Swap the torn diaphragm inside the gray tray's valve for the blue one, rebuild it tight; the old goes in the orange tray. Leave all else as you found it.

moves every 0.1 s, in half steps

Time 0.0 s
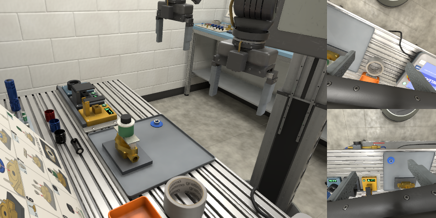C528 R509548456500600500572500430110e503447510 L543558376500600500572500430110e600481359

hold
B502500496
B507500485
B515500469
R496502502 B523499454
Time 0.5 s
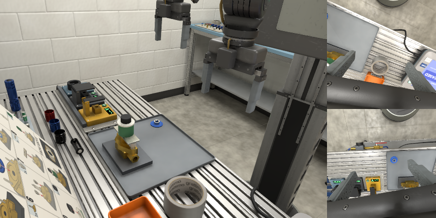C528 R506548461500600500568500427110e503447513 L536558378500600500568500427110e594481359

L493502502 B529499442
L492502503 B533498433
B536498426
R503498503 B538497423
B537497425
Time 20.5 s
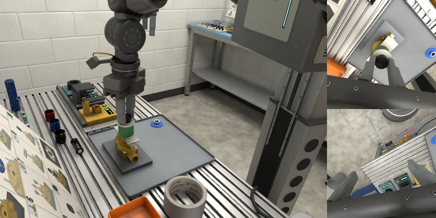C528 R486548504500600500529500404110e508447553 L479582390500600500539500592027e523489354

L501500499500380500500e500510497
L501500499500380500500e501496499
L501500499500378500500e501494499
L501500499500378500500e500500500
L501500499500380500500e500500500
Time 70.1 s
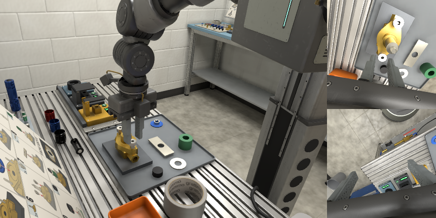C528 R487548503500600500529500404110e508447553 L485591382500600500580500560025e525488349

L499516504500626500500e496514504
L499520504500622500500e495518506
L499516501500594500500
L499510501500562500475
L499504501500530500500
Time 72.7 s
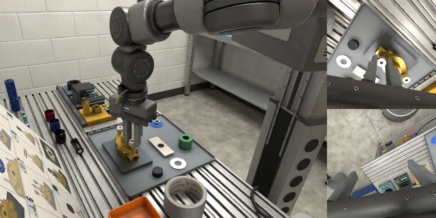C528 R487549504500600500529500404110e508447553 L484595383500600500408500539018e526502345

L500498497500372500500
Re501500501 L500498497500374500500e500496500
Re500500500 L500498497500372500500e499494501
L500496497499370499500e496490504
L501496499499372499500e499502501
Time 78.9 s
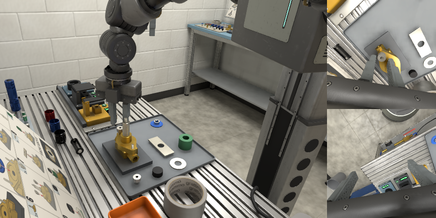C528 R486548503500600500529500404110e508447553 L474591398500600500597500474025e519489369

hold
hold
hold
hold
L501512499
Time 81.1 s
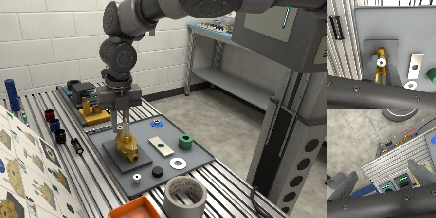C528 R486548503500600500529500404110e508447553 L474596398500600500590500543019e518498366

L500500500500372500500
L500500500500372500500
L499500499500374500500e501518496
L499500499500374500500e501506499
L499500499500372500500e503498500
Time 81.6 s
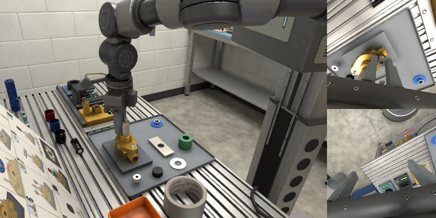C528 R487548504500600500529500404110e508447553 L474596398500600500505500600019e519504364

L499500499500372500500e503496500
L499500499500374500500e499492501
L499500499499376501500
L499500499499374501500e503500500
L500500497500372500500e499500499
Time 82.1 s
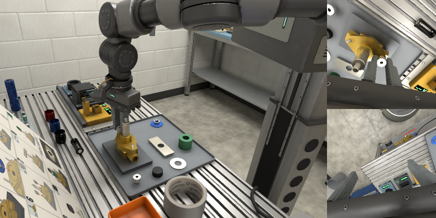C528 R487548504500600500529500404110e508447553 L474596398500600500414500552019e519504364

L500500497500372500500e497498500
L500500497500374500500e499500499
L500500497500374500500e497496500
L500500497500374500500e500496500
L500500497500374500500e499502499
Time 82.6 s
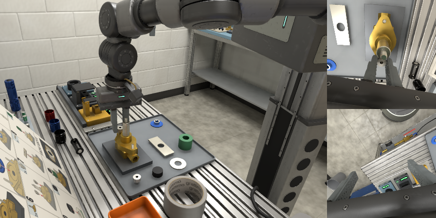C528 R487548504500600500529500404110e508447553 L474596398500600500414500449019e519503364

L500500497500374500500e501500499
L500500497500380500500e499502499
L501500499500406500500
L501500499500438500510e500494500
L501500499500470500507
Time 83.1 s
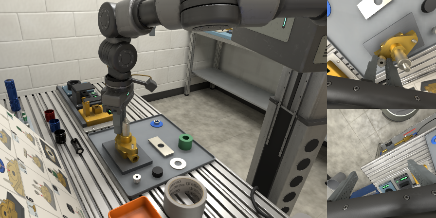C528 R486548504500600500529500404110e508447553 L474596398500600500484500401019e519504364

hold
L501500499500498500500
L500498500500508500500
L499490501500548500500
L499480504500594500500
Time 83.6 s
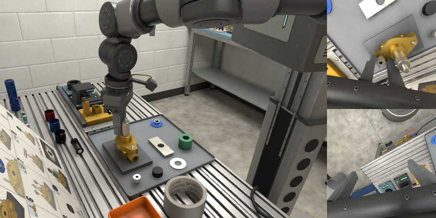C528 R486548503500600500529500404110e508447553 L474596398500600500485500401026e519502364

L499478504500620500500e498450514
L499482504500624500500
L497488503500626500500
L497494503500628500500
L499498501500626500500
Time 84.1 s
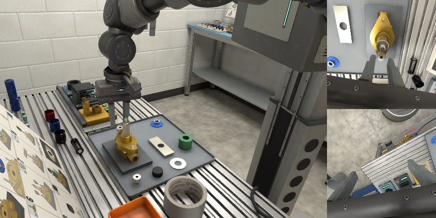C528 R487548504500600500529500404110e508447553 L473592399500600500404500471026e518492368

L500500500500626500500e500490506
L501500501500626500500e500496503
L500500500500626500500e501500496
L500498500500626500500e501498496
L500500500500624500500e501500496
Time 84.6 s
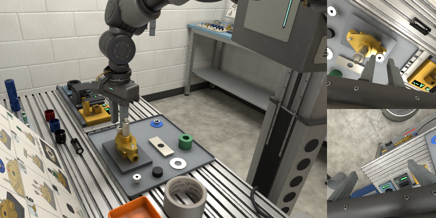C528 R487548503500600500529500404110e508447553 L473591399500600500429500570026e518491369

L500500500500626500500e501500496
L500500500500626500500e500500500
L500500500500628500500e500498500
L501500499500626500500e500502497
L501500499500628500500e501498496
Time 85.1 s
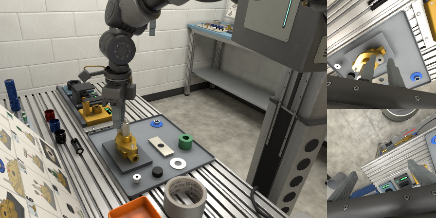C528 R486548503500600500529500404110e508447553 L473592399500600500527500596026e518490369

L503502497500626500500e501500496
L503504497500626500500e500500500
L503508497500628500500e500506497
L501514499500626500500e499514499
L503520497500622500500e498522496
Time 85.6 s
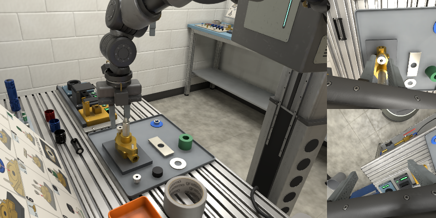C528 R487548504500600500529500404110e508447553 L474593399500600500595500532026e518492369

L501518496500594500500e499518499
L501512496500562500474e500508497
L501504499500530500500
L501500501
hold
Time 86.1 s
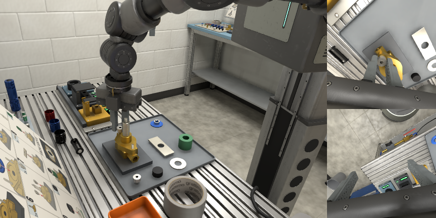C528 R486548503500600500529500404110e508447553 L474596398500600500596500473018e518494368

hold
hold
hold
L501498501500452500500
L501498501500404500500
L501498501500376500500
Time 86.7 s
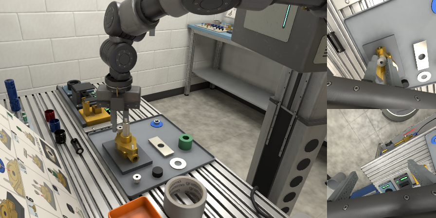C528 R486548503500600500529500404110e508447553 L474596398500600500599500512018e518496367

L499498501500374500500
L499498501501372501500
L499498501501372501500
L499498501501372501500e502522489
L497498500501372501500e501512493
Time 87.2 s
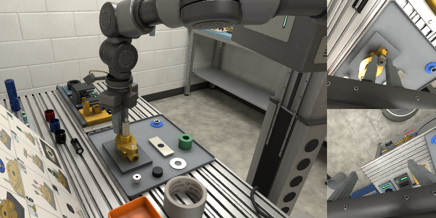C528 R486548503500600500529500404110e508447553 L474596398500600500537500593018e519503364

L497498500500372500500e499502501
L497498500500372500500e501498501
L497498497500372500500e501500499
L497498497499372501500e500496500
L497498497499372501500e499492501
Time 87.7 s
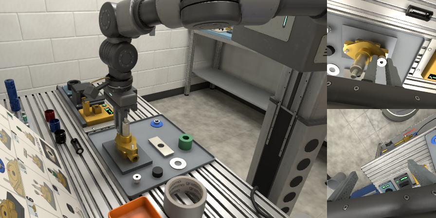C528 R487548504500600500529500404110e508447553 L474596399500600500444500583018e519504364

L497498497499374501500e499496501
L498498496499372501500e499498499
L498498496500372500500e500500497
L498498496500374500500e499500499
L498498496500372500500e499500499
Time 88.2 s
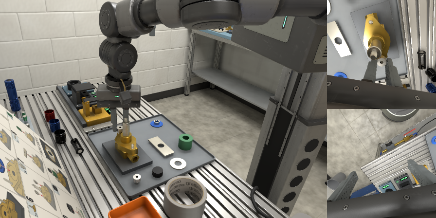C528 R486548504500600500529500404110e508447553 L474596399500600500402500479018e519503364

L501498496500372500500e500498497
L501498496500374500500e500500497
L501498496499374499500e501502501
L503498497499380499500e499496504
L503498497500406500500
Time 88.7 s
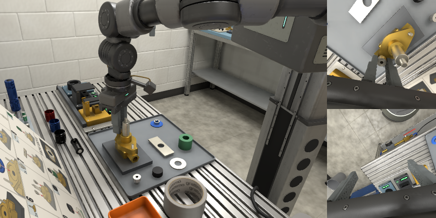C528 R486549504500600500529500404110e508447553 L473596398500600500469500405018e519504364

L503498497500438500510
L503498497500470500507
L503498497500488500500e499496499
hold
hold
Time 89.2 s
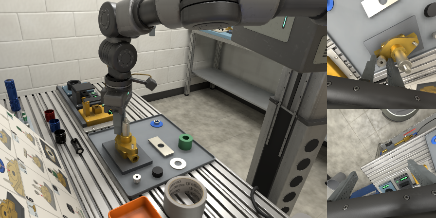C528 R486549504500600500529500404110e508447553 L474596398500600500489500401025e519504364

hold
L500498500500508500500
L500490503500548500500
L499482504500594500500
L499478504500622500500e498456511
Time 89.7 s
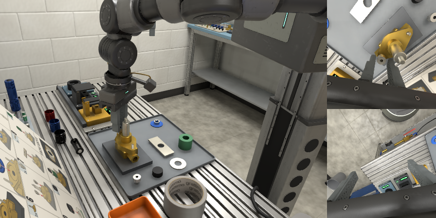C528 R486549503500600500529500404110e508447553 L473593398500600500450500413025e519501364

L500484503499628499500e498454514
L499488501500626500500e498460520
L497496503500626500500e500464518
L496496502500626500500
L500500500500626500500e499484513
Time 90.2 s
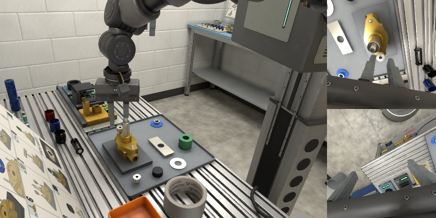C528 R486549503500600500529500404110e508447553 L473592399500600500400500502025e518491369

L501498501500626500500e500494503
L500500500500626500500e501500496
L500500500500626500500e500500500
L500500500500626500500e500498500
L500500500500628500500e501498496
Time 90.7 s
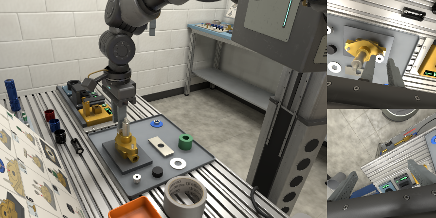C528 R486548503500600500529500404110e508447553 L473591399500600500454500589025e518490369

L500500500500626500500e501500496
L500498500500626500500e501500496
L500498500500626500500e500500500
L501500499500626500500e501498496
L503502497500626500500e500504497
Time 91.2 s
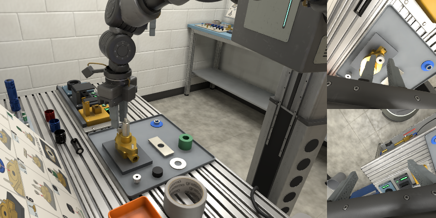C528 R486548503500600500529500404110e508447553 L473591399500600500556500583025e518490369

L503504497500626500500e500504497
L503510497500626500500e500506497
L503516497500626500500e499510501
L503520497500620500500e499516499
L501516499500594500500e499510501
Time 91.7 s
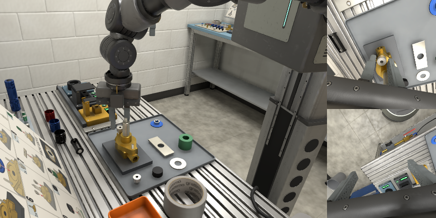C528 R486548504500600500529500404110e508447553 L474595398500600500600500493025e518492369

L503510497500564500475
L501504499500530500500
L500500500500510500500
L500500500
hold
hold
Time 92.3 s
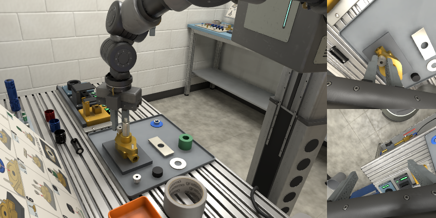C528 R487548503500600500529500404110e508447553 L474596398500600500596500473018e518492369

L500500500500452500500
L500500500500404500500
L500500500500376500500
L500500500500374500500
L500500500501374501500
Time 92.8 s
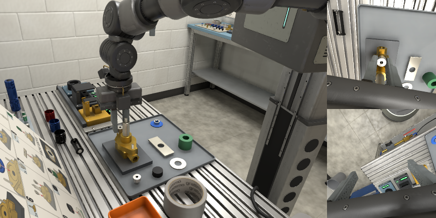C528 R487548503500600500529500404110e508447553 L474596398500600500590500543018e518498366

L500500500501374501500
L500500500500374500500
L499500499500374500500e500518497
L499500499500372500500e500504500
L499500499500374500500e497500500
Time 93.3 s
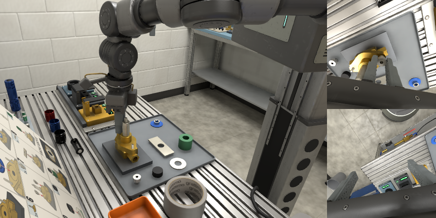C528 R487548504500600500529500404110e508447553 L474595398500600500494500600018e519503364

L499500499500374500500e500498500
L499500499500374500500e499496501
L499500499500374500500
L499500499500374500500e501504499
L500500497499374501500e499498499
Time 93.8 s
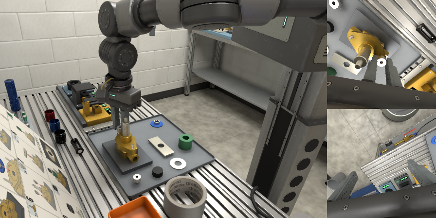C528 R487549504500600500529500404110e508447553 L474595398500600500409500542018e519504364

L500500497499374501500e501498499
L500500497500374500500e499498499
L500500497500374500500e499494501
L500500497500374500500e500498500
L500500497500374500500e499502499
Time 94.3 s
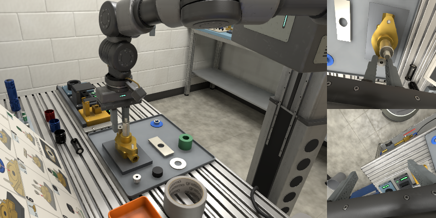C528 R487549504500600500529500404110e508447553 L474595398500600500414500449018e519503364

L500500497500374500500e497494500
L501500499500378500500
L501500499500404500500e501500499
L501500499500438500510e497494500
L501500499499470499507
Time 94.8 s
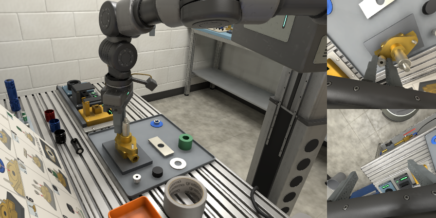C528 R486548503500600500529500404110e508447553 L474595398500600500486500401018e519503364

hold
L501500499500498500500
L500498500500508500500
L499490501500548500500
L497480503500592500500
